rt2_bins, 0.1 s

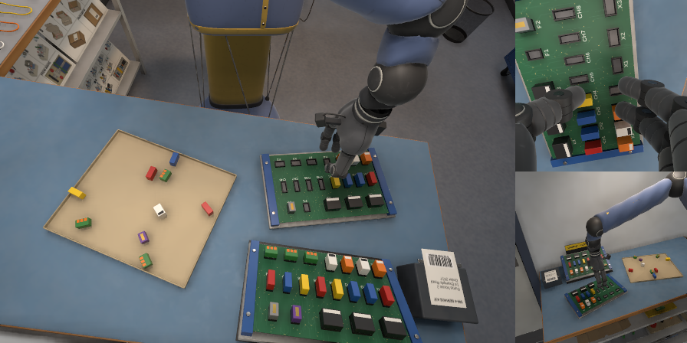R 708 145 121, -6 -2 -100, -97 22 5, 34, tips 0 -29 176, 15 28 178, -15 27 178. Camera 986 -112 657, -42 13 -90, 12 99 9

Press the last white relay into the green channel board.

0 131 110 128 128 127 133 199 128 128 128 128 128 128 128 128 128
